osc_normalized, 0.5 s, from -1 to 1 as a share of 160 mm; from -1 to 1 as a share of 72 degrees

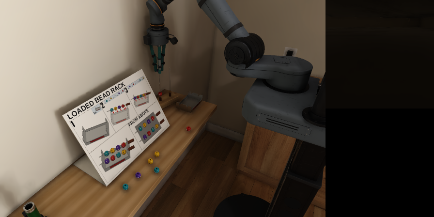R 624 -34 213, 0 -1 -100, 68 -73 0, 19. Base. Camera 17 854 724, 45 -68 -57, -84 -54 -2

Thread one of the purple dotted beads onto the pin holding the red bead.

[0.005, 0.002, -0.429, 0.000, 0.000, 0.000, 0.79, 0.000, 0.000, 0.000]
